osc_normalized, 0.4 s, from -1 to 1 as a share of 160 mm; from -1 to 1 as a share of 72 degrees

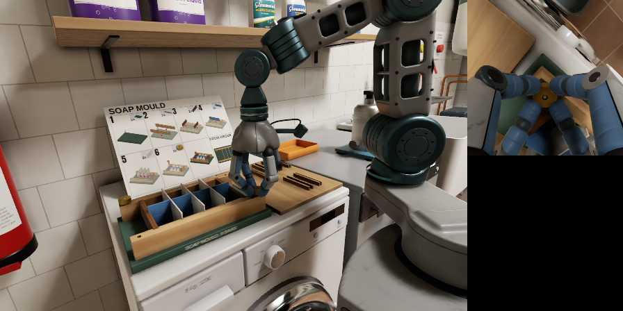R 396 115 79, 0 0 -100, 16 99 0, 21, tips 0 -21 155, 20 0 156, 0 20 155, -20 0 155. Base. Camera 7 466 327, 76 -57 -30, -61 -79 -7

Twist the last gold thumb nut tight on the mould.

[-0.004, 0.001, -0.001, 0.004, -0.001, -0.696, 0.92, 0.000, 0.000, 0.000, 0.000, 0.000, 0.000, 0.000, 0.000, 0.000, 0.000, 0.000, 0.000, 0.000, 0.000, 0.000]
